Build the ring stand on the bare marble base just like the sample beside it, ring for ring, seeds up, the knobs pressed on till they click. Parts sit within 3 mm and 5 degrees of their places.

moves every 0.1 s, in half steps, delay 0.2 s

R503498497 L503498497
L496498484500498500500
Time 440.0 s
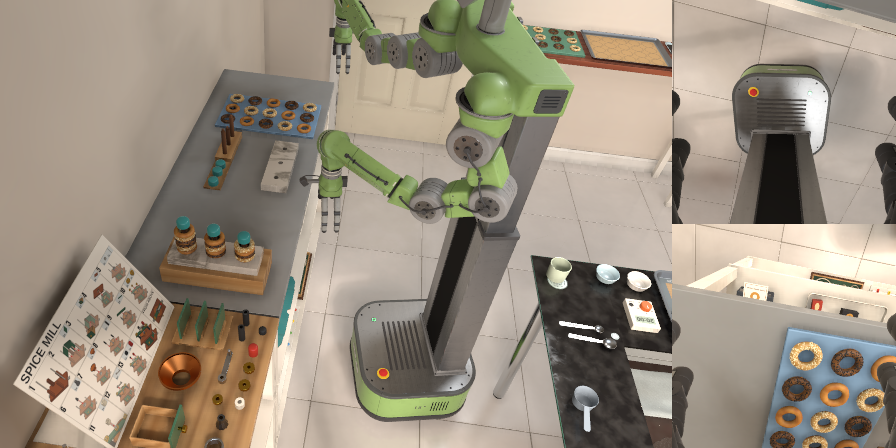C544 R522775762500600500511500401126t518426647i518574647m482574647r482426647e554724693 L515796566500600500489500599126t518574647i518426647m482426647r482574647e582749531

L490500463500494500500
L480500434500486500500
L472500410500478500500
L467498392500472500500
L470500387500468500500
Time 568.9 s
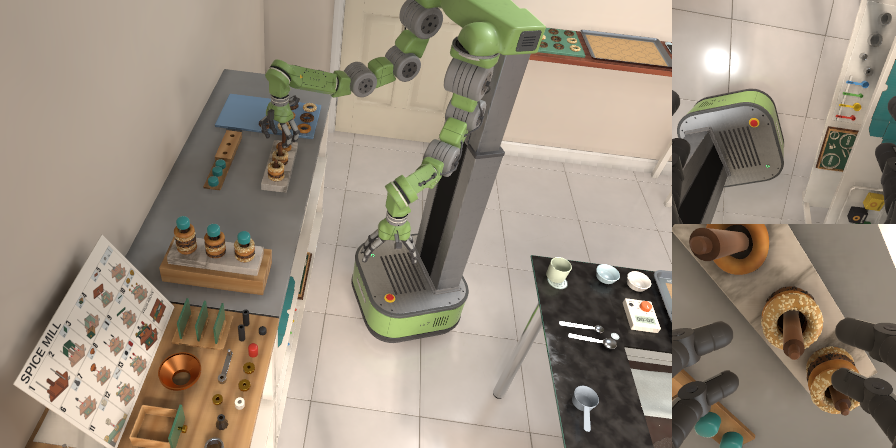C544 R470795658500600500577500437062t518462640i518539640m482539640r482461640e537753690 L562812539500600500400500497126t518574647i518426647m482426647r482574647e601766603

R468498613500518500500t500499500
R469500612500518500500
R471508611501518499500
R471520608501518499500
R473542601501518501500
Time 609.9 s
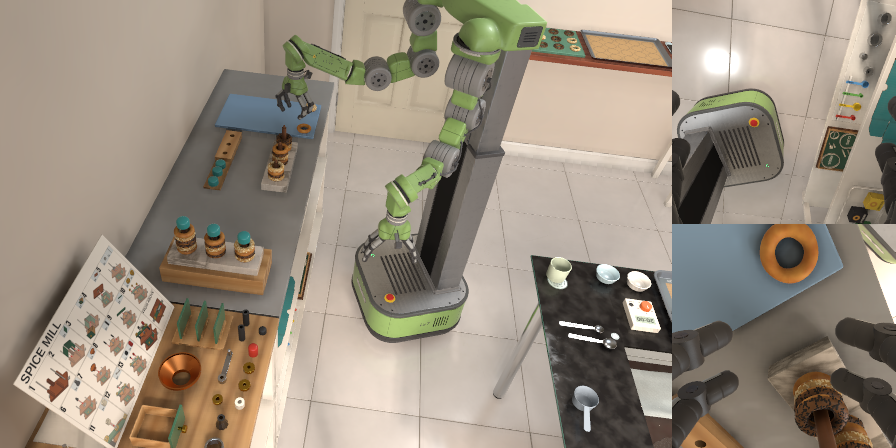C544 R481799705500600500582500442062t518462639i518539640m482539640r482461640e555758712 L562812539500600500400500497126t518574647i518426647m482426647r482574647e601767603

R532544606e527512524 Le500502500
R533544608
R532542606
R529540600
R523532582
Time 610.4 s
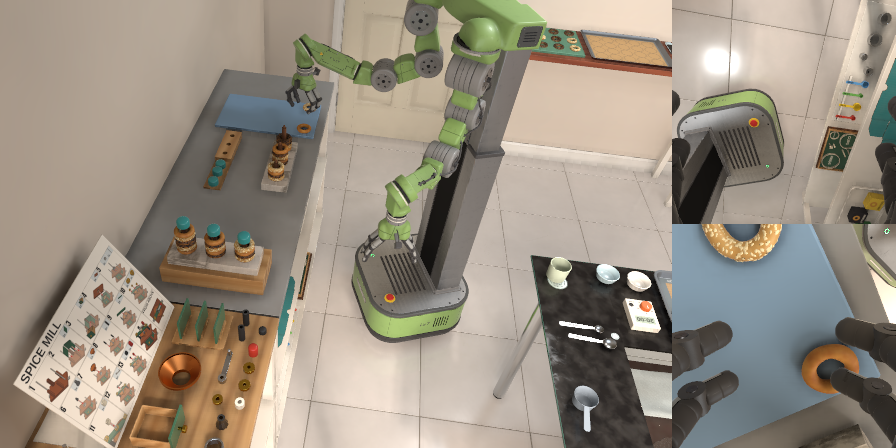C544 R488811732500600499582500442062t518462639i518539640m482539640r482461640e563763719 L562812539500600500400500497126t518574647i518426647m482426647r482574647e601768603

R517524557
R510510532
hold
hold
hold
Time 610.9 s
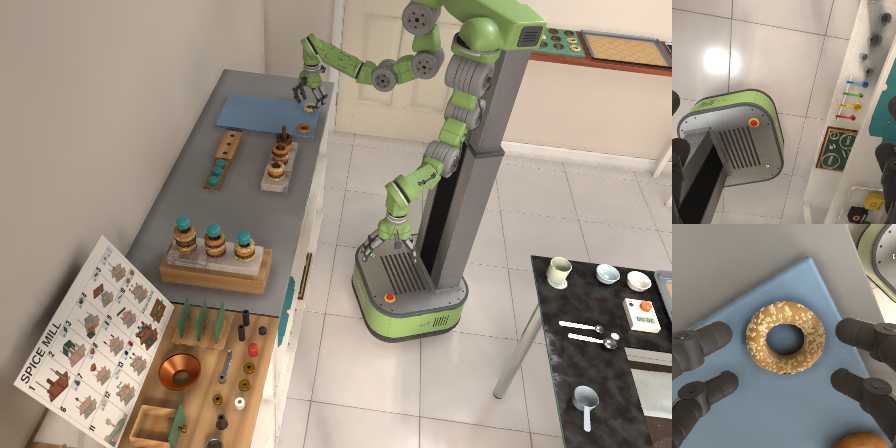C544 R493818751500600500582500442062t518462639i518539640m482539640r482461640e564766723 L562812539500600500400500497126t518574647i518426647m482426647r482574647e601768603

hold
hold
R501500499
hold
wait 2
R501512499t500504496i500495493m500495493r500505493
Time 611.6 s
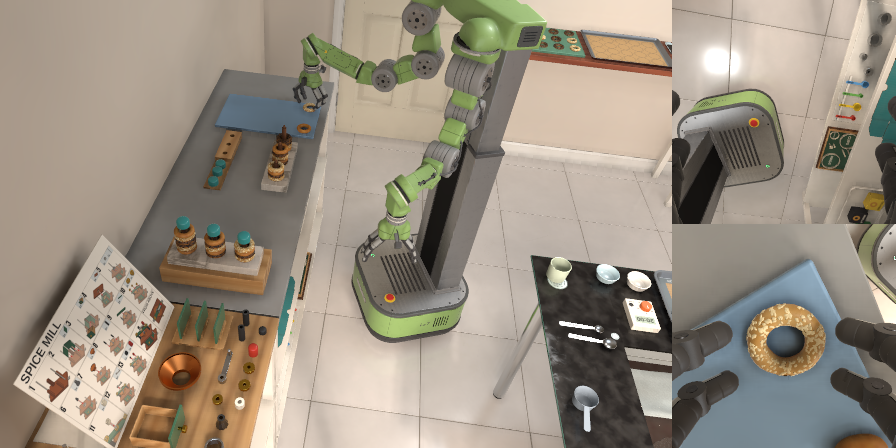C544 R493818750500600500582500442062t518462639i518539640m482539640r482461640e565766723 L562812539500600500400500497126t518574647i518426647m482426647r482574647e601768603

R503526497t500505493
R504530499i500495493m500495493r500505493
R503524500i500495496m500496496r500505496
R501516501t500501499i500495498m500495498r500505498
R501510501t500501498i500496499m500496499r500505499
Rt500502499i500495500m500495500r500505500
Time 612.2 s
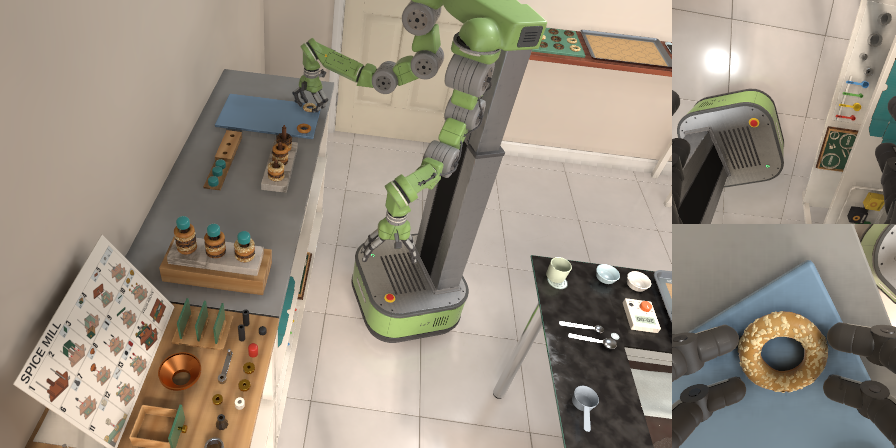C544 R494823750500600500582500442050t518467633i518532632m482532632r482468631e565768722 L562812539500600500400500497126t518574647i518426647m482426647r482574647e601768603

R503502500t500503499i500500499m500495500r500500499
Rt500504500i500501500m500499500r500499500
Rt500499500i500501500
Rt500501500i500495499m500496498r500505499
R501498499t500502499i500491498m500492497r500508498
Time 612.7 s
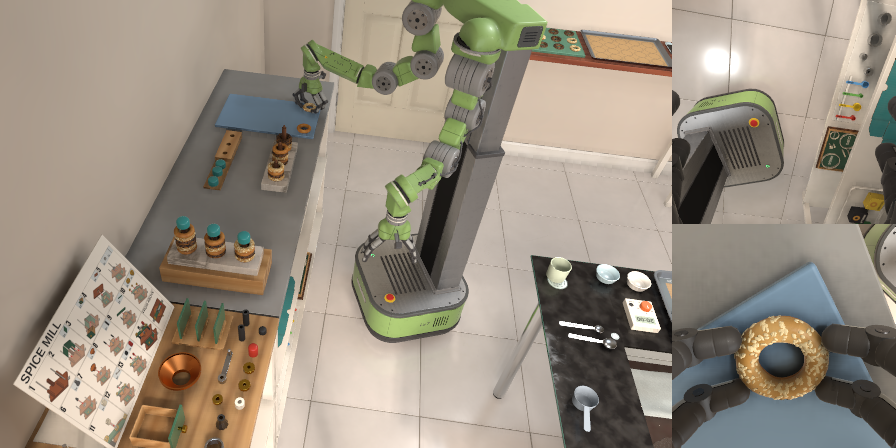C544 R494825750500600500582500442044t518469631i518530630m482527631r482470630e565768722 L562812539500600500400500497126t518574647i518426647m482426647r482574647e601768603

R500484497t500505499i500490497m500490497r500511497
R498466491r500510497
R491448470
R487440444
R480444421m500493498
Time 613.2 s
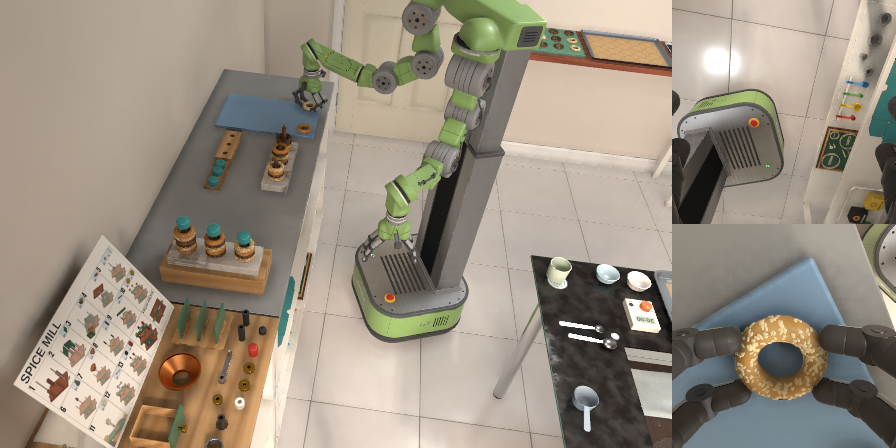C544 R493822749500600500582500442042t518469631i518527630m482525630r482471630e565767722 L562812539500600500400500497126t518574647i518426647m482426647r482574647e601768603

R475450407
R472456401
R472458398
R472460401
R472458401
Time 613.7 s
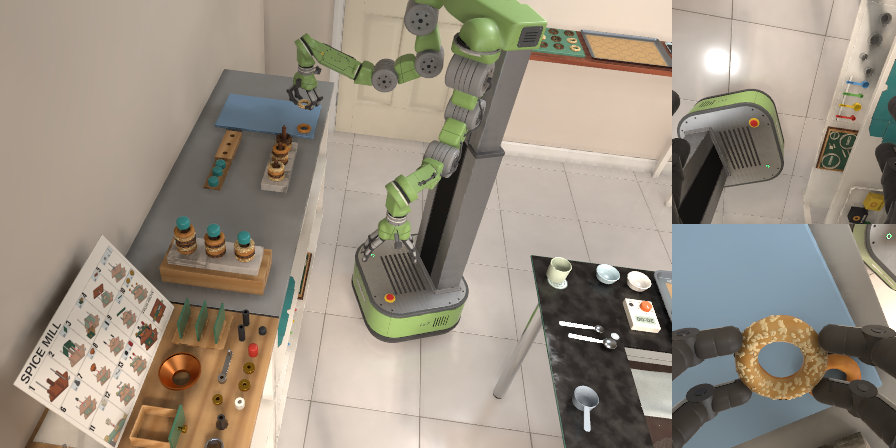C544 R488808729500600501582501442042t518470631i518527630m482525630r482471630e562763718 L562812539500600500400500497126t518574647i518426647m482426647r482574647e601768603

R472458401
R473458400
R473462400
R472468398
R472476398
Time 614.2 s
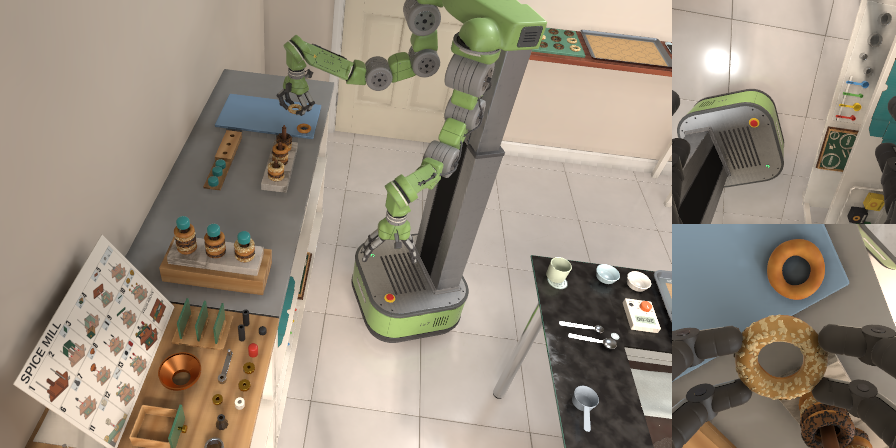C544 R480798703500600501582501442042t518470631i518527630m482525630r482471630e554757711 L562812539500600500400500497126t518574647i518426647m482426647r482574647e601768603

R473484405
R478492423
R486496446
R494498473
hold
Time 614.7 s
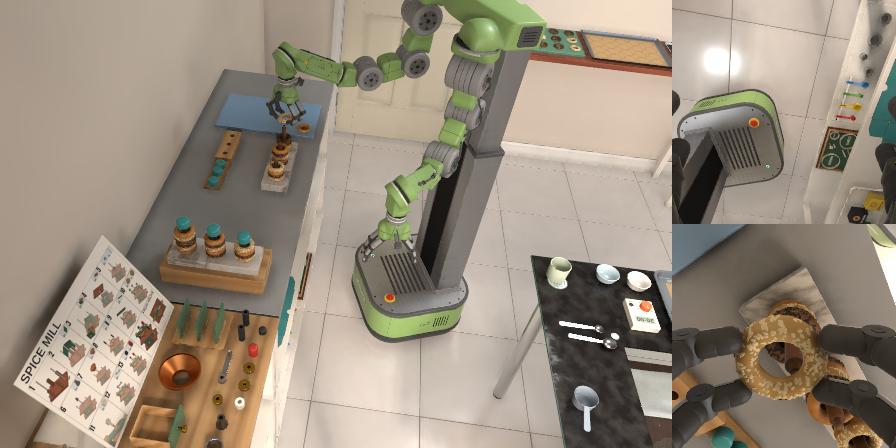C544 R473793678500600501582500442042t518470631i518527630m482525630r482471630e544753701 L562812539500600500400500497126t518574647i518426647m482426647r482574647e601768603

hold
hold
hold
hold
Rt500505498
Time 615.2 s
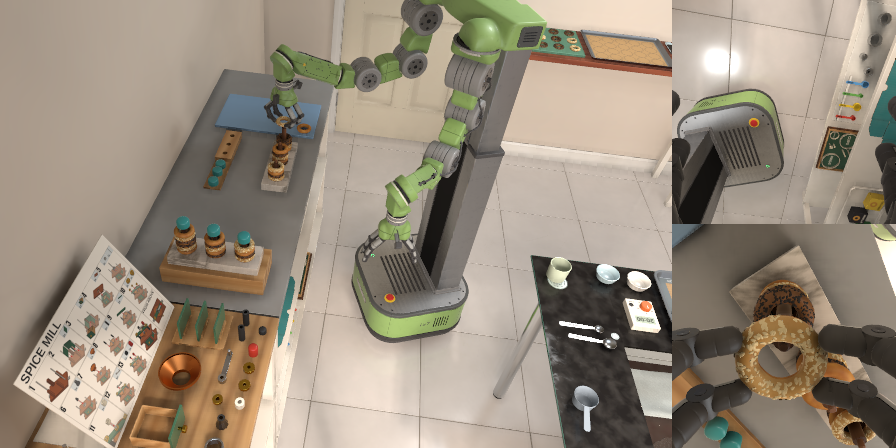C544 R473793675500600500582500442042t518470631i518527630m482525630r482471630e542753699 L562812539500600500400500497126t518574647i518426647m482426647r482574647e601768603

R501500504
hold
Rt500503499i500495499m500496499r500506498
hold
hold
R504514499
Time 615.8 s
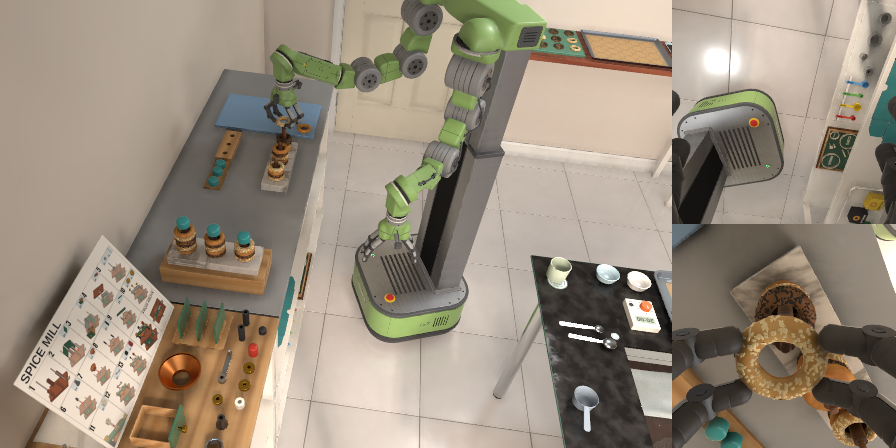C544 R472793675500600500582500442042t518470631i518527630m482525631r482471630e542753700 L562812539500600500400500497126t518574647i518426647m482426647r482574647e601768603

R504534496
R503552497
R503558500
R501550501
R501536501
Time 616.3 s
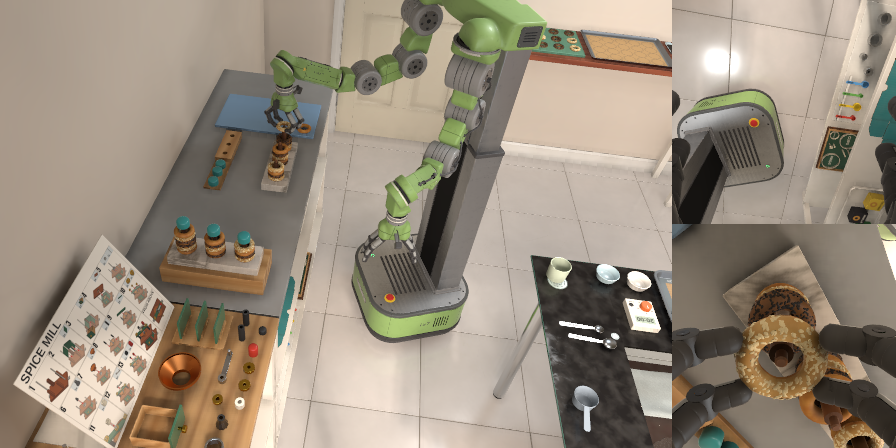C544 R473799674500600500582500442042t518470631i518528631m482526631r482471630e543757699 L562812539500600500400500497126t518574647i518426647m482426647r482574647e601768603

R501516501
hold
hold
hold
hold
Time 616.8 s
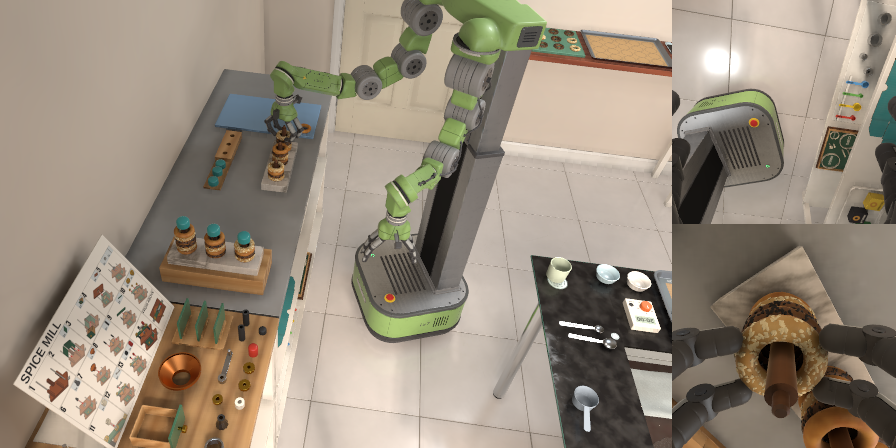C544 R473807674500600500582500442042t518470631i518528631m482526631r482471630e544761700 L562812539500600500400500497126t518574647i518426647m482426647r482574647e601768603

R501500501t500501499i500497499m500498499r500503499
Rt500500499i500499500m500499500r500501500
Rt500499500i500501500m500501500r500499500
Rt500498500i500502500m500502500r500498500
R501496501t500498500i500502500m500503500r500498500
R501490501t500497501i500503500m500503500r500497501
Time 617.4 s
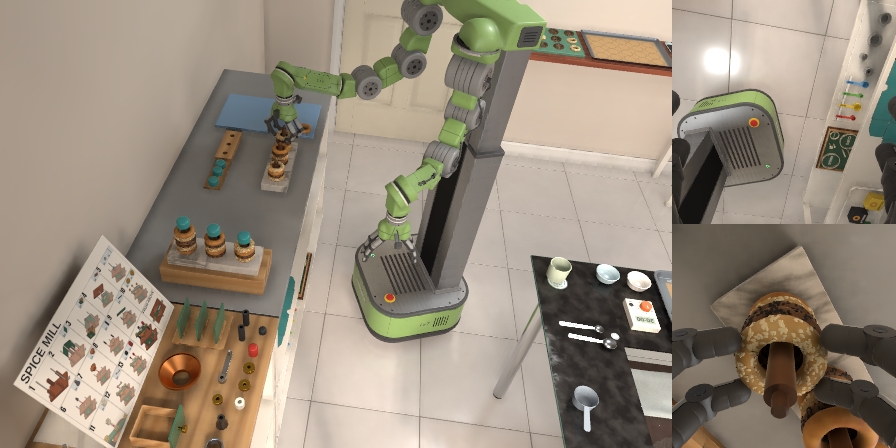C544 R473807674500600500582500442044t518469631i518528631m482526631r482470631e544761700 L562812539500600500400500497126t518574647i518426647m482426647r482574647e601768603

R503474503t500495506i500508508m500510507r500492509
R505456506t500494509i500509509m500510509
R510438520i500506507m500508507
R518432540r500499502
R528458564t500499502
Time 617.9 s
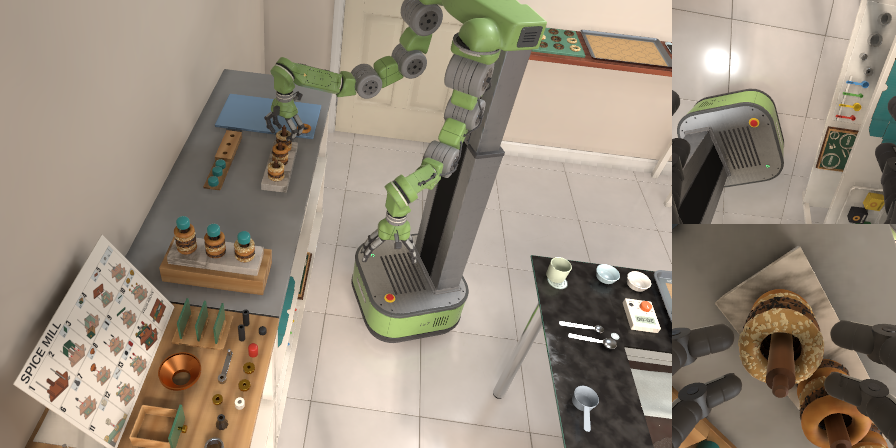C544 R473803675500600500582500442059t518462637i518537637m482536637r482462638e544759700 L562812539500600500400500497126t518574647i518426647m482426647r482574647e601768603

R537494582t501500500
R540530588t500501499
R537550582t500500499
R535564574
R531570569
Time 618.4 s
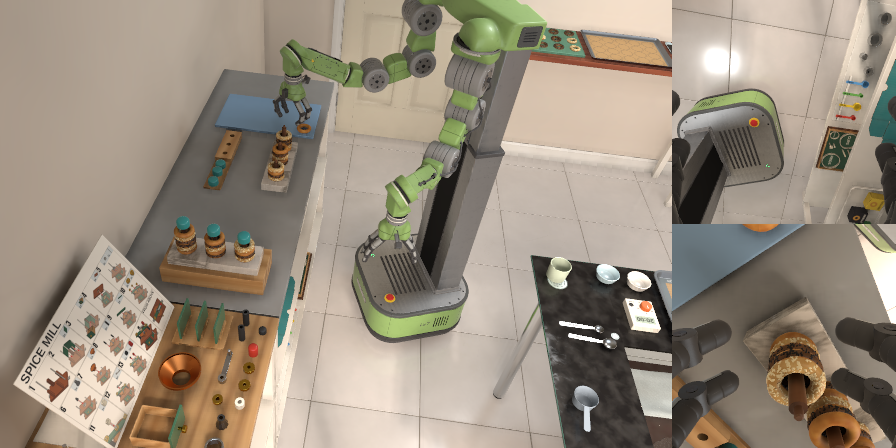C544 R480796690499600500582500442062t519461640i518539640m482539640r482461640e552757707 L562812539500600500400500497126t518574647i518426647m482426647r482574647e601768603

R530570565
R530564562
R525550551
R518534535
R509518519
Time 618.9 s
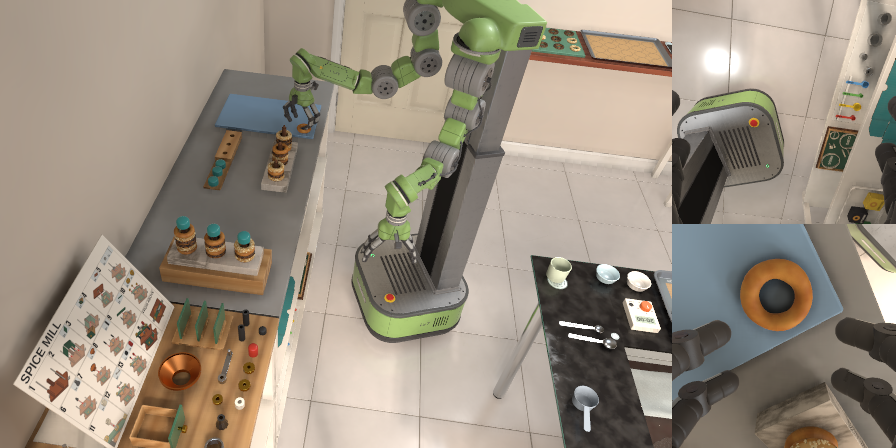C544 R487813708500600500582500442063t519461640i518539640m482539640r482461640e563767713 L562812539500600500400500497126t518574647i518426647m482426647r482574647e601768603

hold
hold
hold
hold
hold
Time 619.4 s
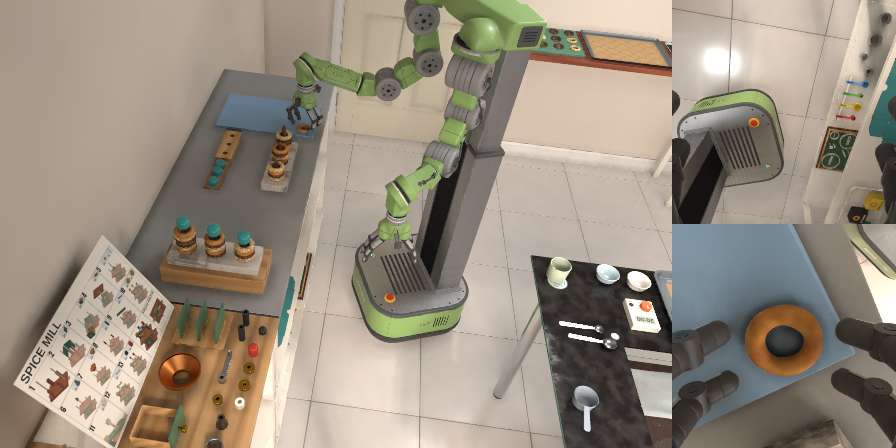C544 R489818712500600500582500442063t519461640i518539640m482539640r482461640e565770714 L562812539500600500400500497126t518574647i518426647m482426647r482574647e601768603

R503514500t500504495i500495493m500495493r500505493
R501528499t500505493
R500532500t500504494i500495493m500495493r500505493
R500524500t500502497i500495496m500495496r500504496
R503516503i500495498m500495498r500505498
R503510500t500502498i500496499m500496499r500504499
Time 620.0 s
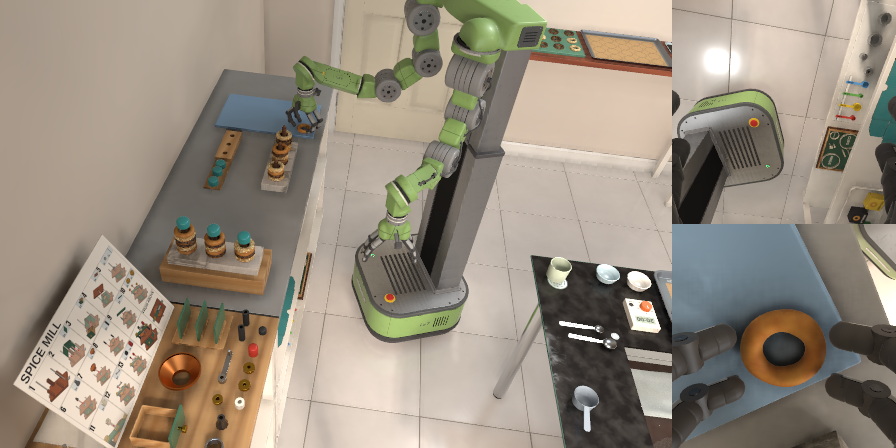C544 R489822712500600500582500442052t519466634i518533633m482534633r482467633e565771714 L562812539500600500400500497126t518574647i518426647m482426647r482574647e601768603

R501504501t500503498i500495500m500495500r500505500
Rt500504499i500498500m500495500r500502500
Rt500504500i500500499m500495500r500500499
Rt500499501i500499499m500499499r500501499
Rt500501500i500494498m500496498r500506498
